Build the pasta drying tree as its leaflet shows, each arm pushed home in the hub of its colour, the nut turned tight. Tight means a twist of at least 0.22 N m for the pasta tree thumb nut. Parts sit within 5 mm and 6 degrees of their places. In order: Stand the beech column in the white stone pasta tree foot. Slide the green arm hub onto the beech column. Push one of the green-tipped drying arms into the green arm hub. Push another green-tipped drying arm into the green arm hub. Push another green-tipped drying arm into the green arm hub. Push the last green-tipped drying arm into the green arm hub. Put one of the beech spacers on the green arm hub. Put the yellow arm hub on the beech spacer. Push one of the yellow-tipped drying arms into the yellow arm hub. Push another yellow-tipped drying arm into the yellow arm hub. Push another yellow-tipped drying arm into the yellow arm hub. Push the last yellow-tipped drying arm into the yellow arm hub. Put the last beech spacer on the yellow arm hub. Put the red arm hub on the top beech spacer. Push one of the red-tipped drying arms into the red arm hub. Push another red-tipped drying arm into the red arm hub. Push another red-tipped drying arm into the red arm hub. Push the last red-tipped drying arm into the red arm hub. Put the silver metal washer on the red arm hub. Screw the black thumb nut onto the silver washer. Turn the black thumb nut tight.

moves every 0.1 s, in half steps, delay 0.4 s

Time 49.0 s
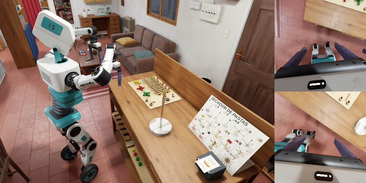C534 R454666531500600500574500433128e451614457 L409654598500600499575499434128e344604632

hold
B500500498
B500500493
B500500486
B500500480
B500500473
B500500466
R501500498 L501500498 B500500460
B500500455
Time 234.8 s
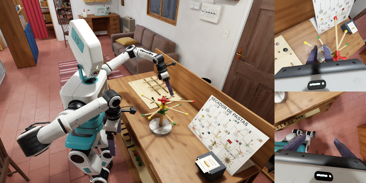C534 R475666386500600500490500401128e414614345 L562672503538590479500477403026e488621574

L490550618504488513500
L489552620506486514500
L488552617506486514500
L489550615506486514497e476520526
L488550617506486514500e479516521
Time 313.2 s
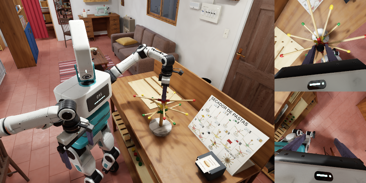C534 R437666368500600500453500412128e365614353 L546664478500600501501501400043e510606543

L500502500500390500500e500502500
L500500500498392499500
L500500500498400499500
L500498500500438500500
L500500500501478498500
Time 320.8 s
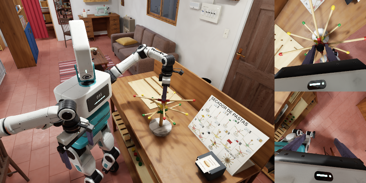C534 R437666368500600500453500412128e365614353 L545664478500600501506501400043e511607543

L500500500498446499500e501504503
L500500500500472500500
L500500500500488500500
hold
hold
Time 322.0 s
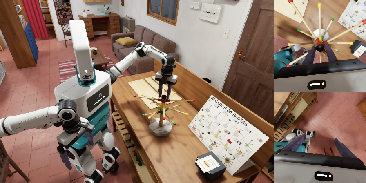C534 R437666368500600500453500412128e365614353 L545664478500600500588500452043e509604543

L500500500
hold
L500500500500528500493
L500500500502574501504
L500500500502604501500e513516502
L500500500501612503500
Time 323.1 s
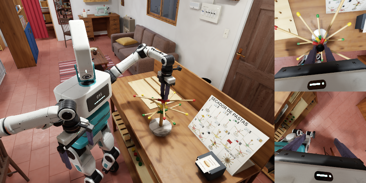C534 R437666368500600500453500412128e365614353 L545664478500600500514500401033e512609544

L500500500502614501500e507512499
L500500500500614500500
L500500500500614500500
L500500500500614500500e507512499
L502500501502614501500
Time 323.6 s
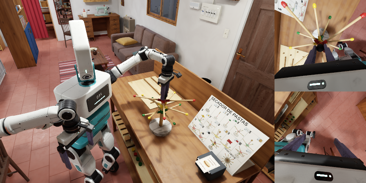C534 R437666368500600500453500412128e365614353 L545664477500600500425500434033e515614543

L502500501502614501500e505512498
L502500501500614500500
L502500501500614500500e507514499
L502500501502614501500
L502500501502608501500e504506497
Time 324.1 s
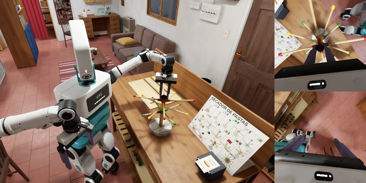C534 R437666368500600500453500412128e365614353 L545664478500600500412500547033e517618543

L502500501502596501500
L500500500502586501500e498496499
L498500499502580501500e496492500
L498500499500572500500
L500500500499564502500
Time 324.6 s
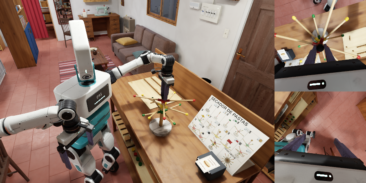C534 R437666368500600500453500412128e365614353 L546664478500600500487500599034e518621543

L500502500499552502500e502502501
L500502500500540500500
L500500500500526500500
hold
hold
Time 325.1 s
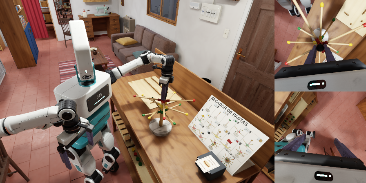C534 R437666368500600500453500412128e365614353 L546664478500600500551500586034e518621543

L500500500501500498510
hold
hold
hold
hold
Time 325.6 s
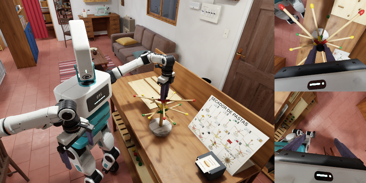C534 R437666368500600500453500412128e365614353 L545664478500600500564500577033e518621543

hold
L500500500500500500493
hold
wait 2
L500500500500500500493
hold
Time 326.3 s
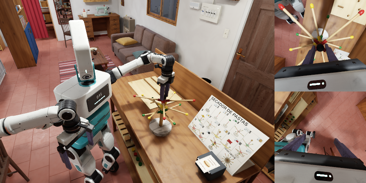C534 R437666368500600500453500412128e365614353 L545664478500600500564499577043e518621543

L500500500500500500493
hold
L500500500500510500500
L500500500500528500504
L500500500500536500500
L500500500500532500500
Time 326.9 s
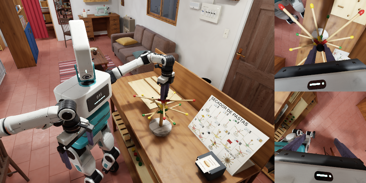C534 R437666368500600500453500412128e365614353 L545664478500600500564500577033e518621543

L500500500502524501500
hold
hold
hold
hold
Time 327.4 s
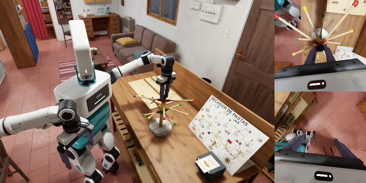C534 R437666368500600500453500412128e365614353 L545664478500600500581500559033e519622543

L500502500500500500510
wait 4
L500500500
hold
hold
L500500500500500500492
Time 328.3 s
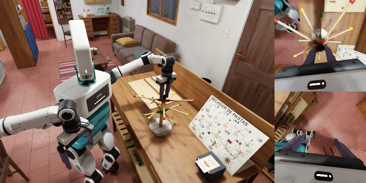C534 R437666368500600500453500412128e365614353 L545664478500600501582500558043e519622543

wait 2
L500500500500500500492
L500500500500500500492
hold
L500500500500504500500
L500500500500508500492
L500500500500510500500
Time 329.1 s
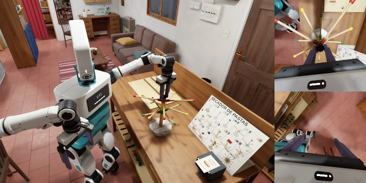C534 R437666368500600500453500412128e365614353 L545664478500600501582500558033e519622543

L500500500500512500500
L499500502500510500500
L500500500500506500500
hold
hold
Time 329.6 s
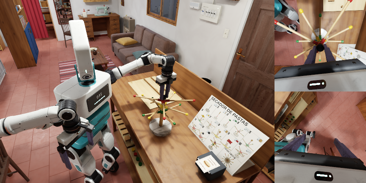C534 R437666368500600500453500412128e365614353 L545664478500600501585500552033e519622543

L500500500500502500512
hold
hold
hold
L500484500
L499456502e491474491
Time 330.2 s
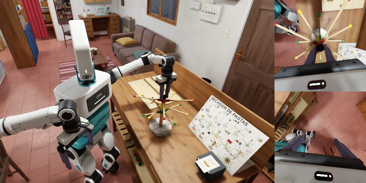C534 R437666368500600500453500412128e365614353 L545664478500600500586500551033e519623543

L485442508500492500504
L460450518500476500500
L433464531498460499506e471472544
L408478545500444500500e455462567
L393484554500436500506e451470571
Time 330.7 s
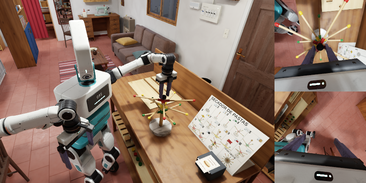C534 R437666368500600500453500412128e365614353 L544656478500600501585500553049e518618542

L389486552499434502500e456484565
L401490546501440503503e462492553
L420492538501452503500
L447494525501468503500
hold
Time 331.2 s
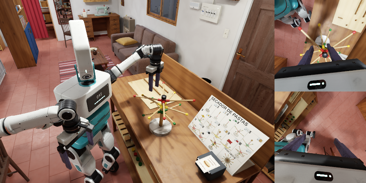C534 R437666368500600500453500412128e365614353 L522650489501600500553499585061e506611558

L497500501
L500502500
hold
hold
hold
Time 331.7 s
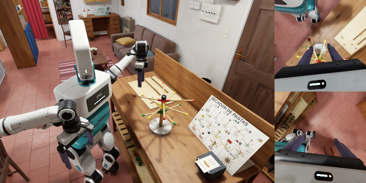C534 R437666368500600500453500412128e365614353 L507648496501600500524500597064e502611564

hold
hold
hold
hold
hold
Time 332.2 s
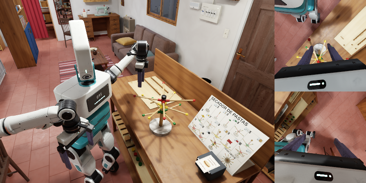C534 R437666368500600500453500412128e365614353 L507648496500600500524500597064e502611564

hold
hold
hold
hold
hold
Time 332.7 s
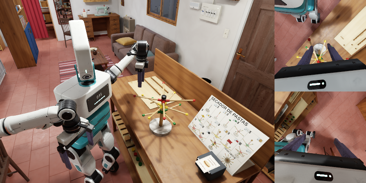C534 R437666368500600500453500412128e365614353 L507648496500600500524500597064e502611564

done
